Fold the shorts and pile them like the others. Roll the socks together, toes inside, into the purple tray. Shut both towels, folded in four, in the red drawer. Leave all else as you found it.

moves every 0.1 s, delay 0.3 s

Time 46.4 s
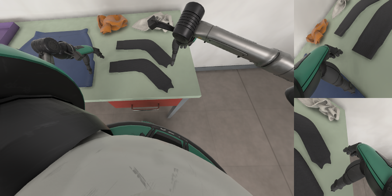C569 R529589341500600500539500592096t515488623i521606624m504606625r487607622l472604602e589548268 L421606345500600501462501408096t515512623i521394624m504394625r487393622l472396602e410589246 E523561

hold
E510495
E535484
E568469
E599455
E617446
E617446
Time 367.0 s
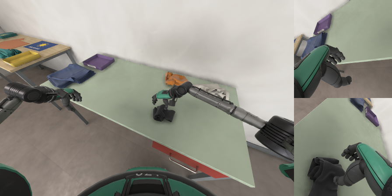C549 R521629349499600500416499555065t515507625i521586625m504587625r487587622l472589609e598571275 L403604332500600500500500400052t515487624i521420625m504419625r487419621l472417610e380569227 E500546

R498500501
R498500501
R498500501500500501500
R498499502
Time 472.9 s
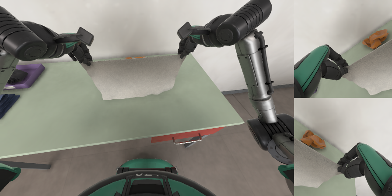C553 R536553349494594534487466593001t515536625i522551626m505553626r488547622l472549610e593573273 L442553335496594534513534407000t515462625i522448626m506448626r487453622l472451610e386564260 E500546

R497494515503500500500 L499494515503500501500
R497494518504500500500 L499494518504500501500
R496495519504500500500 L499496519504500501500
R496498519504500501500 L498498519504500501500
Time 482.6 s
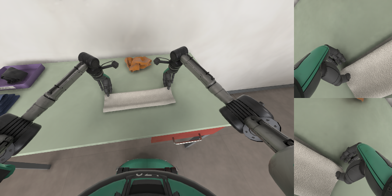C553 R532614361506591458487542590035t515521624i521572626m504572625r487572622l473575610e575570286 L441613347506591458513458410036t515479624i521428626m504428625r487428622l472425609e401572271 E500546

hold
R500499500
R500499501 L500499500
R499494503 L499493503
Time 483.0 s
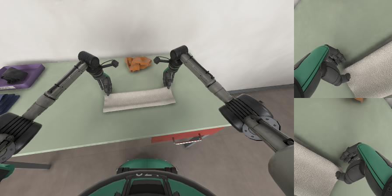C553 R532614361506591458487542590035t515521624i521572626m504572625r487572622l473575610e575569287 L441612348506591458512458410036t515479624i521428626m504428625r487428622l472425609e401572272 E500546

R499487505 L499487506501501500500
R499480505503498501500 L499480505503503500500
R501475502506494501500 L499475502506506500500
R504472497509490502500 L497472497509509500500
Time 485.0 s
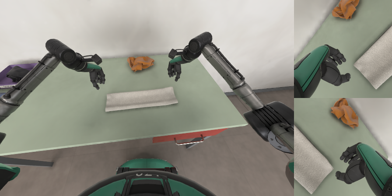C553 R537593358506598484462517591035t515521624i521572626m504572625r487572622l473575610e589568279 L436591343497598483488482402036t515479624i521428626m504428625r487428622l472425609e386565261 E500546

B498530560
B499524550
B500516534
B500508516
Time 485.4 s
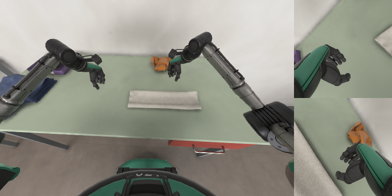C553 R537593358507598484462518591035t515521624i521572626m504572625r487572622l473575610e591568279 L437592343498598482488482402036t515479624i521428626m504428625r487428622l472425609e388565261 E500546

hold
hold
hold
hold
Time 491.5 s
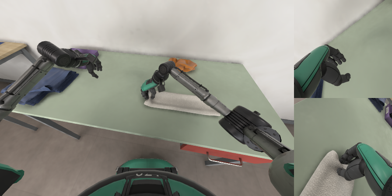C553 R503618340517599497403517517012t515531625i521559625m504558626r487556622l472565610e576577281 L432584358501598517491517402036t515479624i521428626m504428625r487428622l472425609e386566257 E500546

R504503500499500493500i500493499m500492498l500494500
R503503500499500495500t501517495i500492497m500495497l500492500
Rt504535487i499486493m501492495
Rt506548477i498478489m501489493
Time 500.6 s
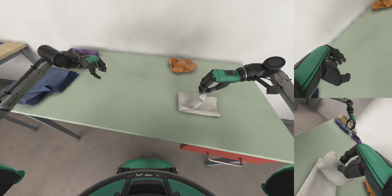C553 R567588329463593506409463516003t516539624i521558627m510556628r487547621l472549610e614570244 L436586358507598519468520407036t515479624i521428626m504428625r487428622l472425609e385565256 E500546

R472486505499500494500 L503502501500507499500
R472488505499500494500 L503502500500507499500
R471491504499500494500 L503501500501507499500
R471494504499500494500 L503501501501506500500
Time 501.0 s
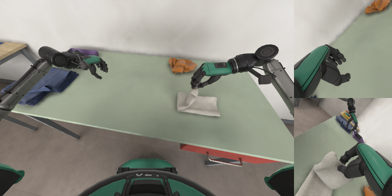C553 R556582331471596505406471516003t516539624i521558627m509556628r487547621l472549610e613569250 L437587359509598519459521411036t515479624i521428626m504428625r487428622l472425609e385566256 E500546

R471498504500500494500 L503502501501506500500
R471503505500500494500 L504502500500507499500
R471507505499500495500 L503502500500507499500
R471510505499500495500 L503501501501507500500
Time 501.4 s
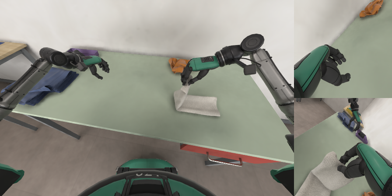C553 R546579333479598503404478517003t516538624i521557627m509555627r487547621l472549610e609569259 L439587359511598519452522415036t515479624i521428626m504428625r487428622l472425609e385566257 E500546

R472512505500500495500 L503501501501507500500
R473513505500500495500 L504501500501507499500
R474515504500500495500 L504502500500506499500
R475516504500500496500 L503502501500506500500
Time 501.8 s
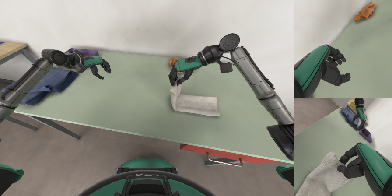C553 R534582335487599502402487517003t516538624i521557627m509555627r487547621l472549610e603570267 L440588359513597518444523420036t515479624i521428626m504428625r487428622l472425609e386566258 E500546

R476518503500500496500 L503502501501507500500
R477520503499501496500 L504502500501507499500
R479521503499500497500 L503502500501507499500
R481522503500500497500 L503501501501507500500
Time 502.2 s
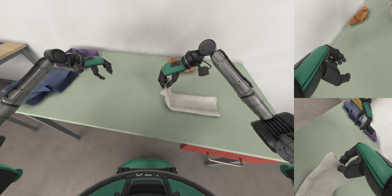C553 R522589337495600501402495517003t516538624i521557627m509555627r487547621l472549610e596572272 L442589360516597517436523427036t515479624i521428626m504428625r487428622l472425609e388567259 E500546

R483523503 L503502501500507500500
R484524502 L504502501500508499500
R487523502 L504502501500508499500
R489521502 L504501501501507500500
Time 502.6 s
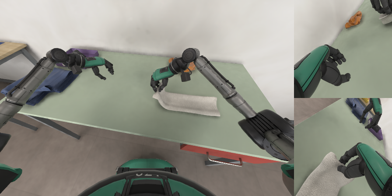C553 R513599339500600500402500517003t516538624i521557627m509555627r487547621l472549610e589574276 L443590360518597517429525435036t515479624i521428626m504428625r487428622l472425609e389568261 E500546

R492517501 L503501500501505500500
R495512500 L502501500500504500500
R498506500
hold
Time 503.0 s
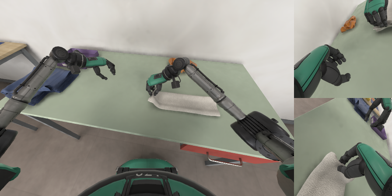C553 R508608339500600500402500517003t516538624i521557627m509555627r487547621l472549610e585577276 L445591360520597515422526443036t515479624i521428626m504428625r487428622l472425609e391569263 E500546

hold
hold
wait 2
L499500499
hold
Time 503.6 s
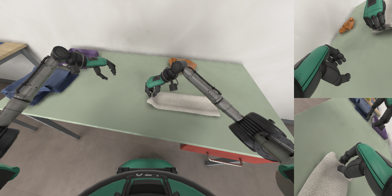C553 R507611340500600500402500517003t516538624i521557627m509555627r487547621l472549610e584578275 L445591361521597514421525445036t515479624i521428626m504428625r487428622l472425609e392569264 E500546

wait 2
R499499500t504538479i498477489m496486492r500503501l500503500
R498499500t501516493i499497498m496500498r499515502l498512502
R497499500t499486500i500517500m497518499r499524501l498525501
Rt499474501i500518499m497525500r500530500l500525500
R498499500t500472500i500521498m498522498r501519499
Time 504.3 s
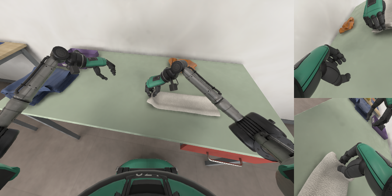C553 R507611340500600500402500517003t516538624i521557627m509555627r487547621l472549610e584578275 L445591360521597515421525445036t515479624i521428626m504428625r487428622l472425609e392569264 E500546

R498500500t500484500i500511499m499510499l502509498
R498500501t500496499i500504499r501502499l502506499
R498499501t500501500m500499500l501504499
R497499500
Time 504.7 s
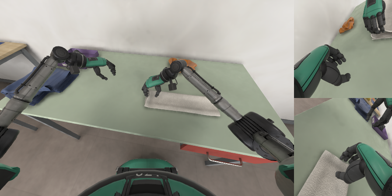C553 R506610340500600500402500517046t515516625i521576626m504579626r487579623l471577611e583578276 L445591360521597514421525445036t515479624i521428626m504428625r487428622l472425609e392569264 E500546

R497499500
R498499500
R498499500
R498499500
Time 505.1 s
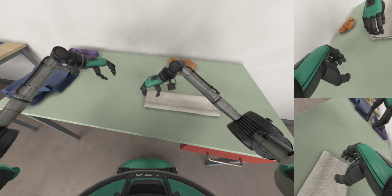C553 R505610340500600500402500517053t515513624i521580625m504581625r488581622l472582609e582578276 L445591360521597514421525445036t515479624i521428626m504428625r487428622l472425609e392569264 E500546

R498499500
R498499501
hold
hold
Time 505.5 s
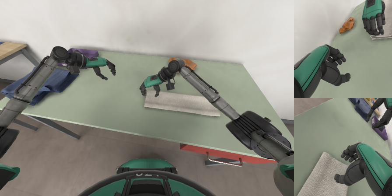C553 R504610340500600500402500517052t515513624i521580625m504580625r488581622l472583609e582578277 L445591360521597514421525445036t515479624i521428626m504428625r487428622l472425609e392569264 E500546

hold
R502491500500503500500t500506500i500494500m500495500r500494500l500495500 L502499500500499500500t500498500i500502500r500502500l500502500
R505482500500506500500t500511500i500490500m500490500r500490500 L503499499500498501500t500489498i500506499m500502500
R510474501500509500500t500511499i500495500m500498500r500495500l500495500 L506499499499497502500t500497500i500502500m500501500
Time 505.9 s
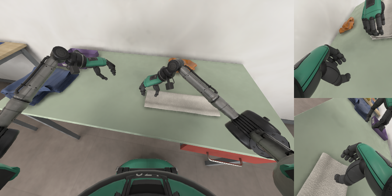C553 R503610340500600500402500517052t515513624i521580625m504580625r488581622l472583609e581578277 L445591360521597514421525445036t515479624i521428626m504428625r487428622l472425609e392569264 E500546

R514472501500511500500t499500500i500500501m500499500l500498500 L508500499498495502500t501490498i500506499m500504499
R519478501500513500500t500501500i500497500m500496500r500498500l500495500 L511500499498494502500t500504501i500498500m500501500
R523488500499515499500t501512498i500493499m500495499r500497500 L512500498498493503500
R526494499498516499500t500501500i500498500m500499500r500498500l500498500 L514499497497493503500
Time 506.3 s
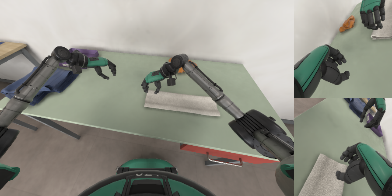C553 R506602341500600500404500527035t515523624i521573625m504575625r488573622l472577609e583577277 L447591360519597514422523442027t515473624i521432625m504429625r487430622l472427609e392569264 E500546

R529494499499516499500t500505499i500497500m500498500r500499500l500499500 L516499497497492502500
R532495498499516499500t500495501i500501501m500499501 L517500498498492502500
R534495498499516498500t500497501 L518501498498493502500
R536496498498516498500e524491484 L519501498498493503500
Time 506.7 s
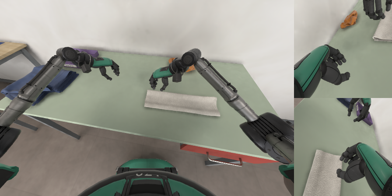C553 R516597341501600499412501547028t515527624i521569625m504571625r488571622l472573609e590575274 L452591359514598512428518433030t515476624i521430625m504430625r487430622l472427609e392569265 E500546

R538497498499516499500 L520501498498492503500
R538498498499516499500 L521501497497492502500e508501509
R539498498499516499500 L522502497497493502500
R538497498498516498500 L522502498498493503500
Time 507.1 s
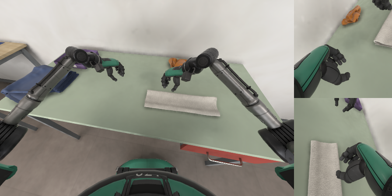C553 R531595340502600497425503567031t515524624i521570626m504570626r488571622l472573609e600573267 L459592358509599510435514425030t515476624i521430625m504430625r487430622l472427609e395570267 E500546

R538498498498516498500 L522502497498493503500
R537499498499516499500 L523502497498492502500
R536500498499516499500 L523502497497492502500
R535501499499516499500 L523504497496492502500
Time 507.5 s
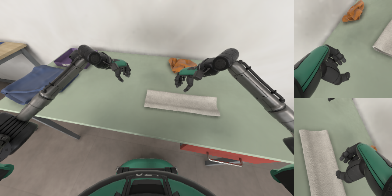C553 R547594339503600495443506582031t515524625i521570626m504570626r488571622l472573609e609569259 L468593357505600507443509418030t515476624i521430625m504430625r487430622l472427609e399570271 E500546

R534503500498516499500 L524505498496492502500
R533505500498516499500 L525506498496491502500
R533507500498516499500 L526508498495491502500
R534510500498516499500 L527509498495491502500
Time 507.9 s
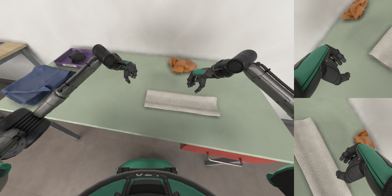C553 R562594338502600493464507593031t515524625i521570626m504570626r488571622l472573609e615564251 L478594356502600502453503412031t515476624i521430625m504430625r487430622l472427609e406572276 E500546

R534512500498516500500 L528511498496491502500
R534514500498516500500 L528512497496491502500
R533514500498516499500 L528512497496491502500
R530514500498514499500 L527511498496492502500
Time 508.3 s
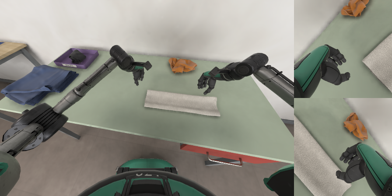C553 R576598338501599490487510599031t515524625i521570626m504570626r488571622l472573609e619560245 L489598355500600495465496406031t515476624i521430625m504430625r487430622l472427609e417574281 E500546

R526512500499512499500 L524511498496493502500
R520510500499510500500 L518509498497494502500
R514508500499508500500 L513506498498496501500
R508504500 L507503499
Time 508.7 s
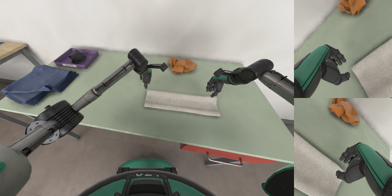C553 R590604338498599487508513599031t515524625i521570626m504570626r488571622l472573609e621558241 L500603354498599489477489403031t515476624i521430625m504430625r487430622l472427609e428575285 E500546

L502501500500499500500
L500499500
hold
R500500500
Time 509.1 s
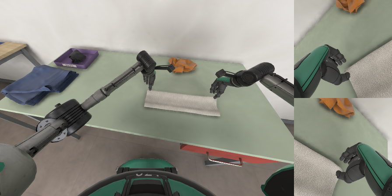C553 R595606338497599487517514598031t515524625i521570626m504570626r488571622l472573609e621557240 L505606353497599486483486403031t515476624i521430625m504430625r487430622l472427609e435575286 E500546

R500503499 L502503498
R501507499 L504507497
R501512499 L505512496
R501515499 L505515496
R501516499 L503516497e499503497
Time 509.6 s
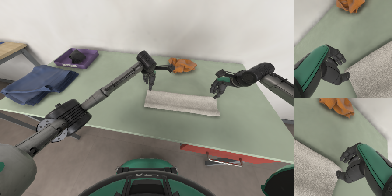C553 R595606338497599487517514598031t515524625i521570626m504570626r488571622l472573609e621557240 L505605353497599486483486402031t515476624i521430625m504430625r487430622l472427609e435575286 E500546

R500515499 L501515498
R500512500 L500512500
R500509500 L500509499
R500504500 L500504499
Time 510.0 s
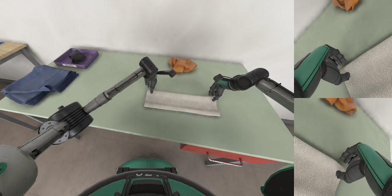C553 R595613337497599486517514598031t515524625i521570626m504570626r488571622l472573609e621559239 L507612352497599486483486403031t515476624i521430625m504430625r487430622l472427609e436577285 E500546

hold
hold
hold
Rt500506500i500493500m500494500r500495500l500495500 Lt500495500i500504500m500505500r500505500l500505500
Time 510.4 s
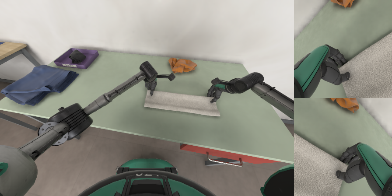C553 R595617337497599486517514598031t515524625i521570626m504570626r488571622l472573609e620561239 L507616351497599486483486402031t515476624i521430625m504430625r487430622l472427609e436578284 E500546

hold
Rt500506500i500493500m500494500r500495500l500495500 Lt500495500i500504500m500505500r500505500l500505500
Rt500505500i500493500m500494500r500495500l500495500 Lt500495500i500504500m500505500r500505500l500505500
Rt500505500i500493500m500494500r500495500l500495500 Lt500496500i500504500m500505500r500505500l500505500
Rt500505499i500493499m500494499r500495500l500495500 Lt500495500i500504500m500505500r500505500l500505500
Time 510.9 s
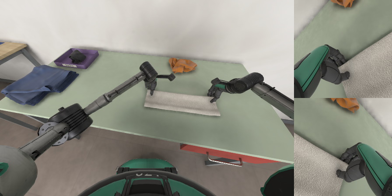C553 R595617337497599486517514598022t515528625i521564626m504565626r488567622l472569609e620561239 L507616351497599486483486402024t515473625i521433625m504434625r487433622l472431609e436578284 E500546

Rt500506499i500492499m500494499r500495500l500495500 Lt500495500i500504500m500505500r500505500l500505500
Rt500506499i500493499m500494499r500495500l500495500 Lt500495500i500504500m500505500r500505500l500505500
Ri500493499m500495500r500494500l501495500 Lt500494499i500505500m500505500r500505500l500505500
Rt500501500i499493499m500495500r500494500l501495500 Lt500493499i500505500m500505500r500505500l500505500
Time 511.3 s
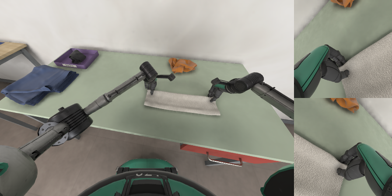C553 R595617337497599487517514598011t515532625i521557626m504559626r488561622l472563609e620561239 L507616351497599486483486402014t515468625i521438625m504440625r487439622l472437609e436578284 E500546

Ri499493498m500494499r500494500l500495500 Li500505500m500506500r500506500l500505500
Rm500493499r500494500l500495500 Lt500494500i500506500m500506500r500506500l501505500
Rt501512497i499494498m500497498r500495500l500494500 Lt500498499i500507499m500507499r500506500l501505500
Rt503530489i498486494m501493496 Li500508499m500507499l500504500
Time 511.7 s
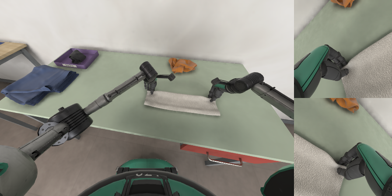C553 R595616338497599487517514598006t515532625i522553626m504554626r488554622l473556609e620561239 L507616351497599486483486402005t515464625i521442626m504445626r487446622l472444609e436578284 E500546

Rt505544478i497478489m501490493 Lt500495498i500507498m501504498
Rt506547474i495476487m501487493 Lt501476492i499510496m501506496
Ri493478488 Lt504460482i498518491m501510493
Ri495476487 Lt506451472i497524487m501514491
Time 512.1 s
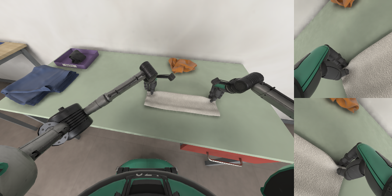C553 R595616337497599486517514598003t515532625i523548625m504551625r488547622l472549609e620561239 L507616352497599486483486402003t515466626i521447626m503450627r487453622l472450609e436578284 E500546

Rt507545475m502486493 Lm503514492
Li498526487
Rt508546474i496475486
hold
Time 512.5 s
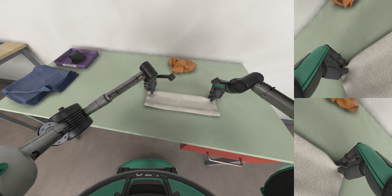C553 R595616338497599486517514598000t514535624i522548625m503551625r488547622l472549609e620561239 L507616351497599486483486402000t516462625i521446626m502451626r487453622l472451609e436578284 E500546

Li498527486
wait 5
R500501500
hold
hold
R500497499 L500497499
R500493497 L500492498
R499488495 L499487495
R499484493501500500500 L499484493501500500500
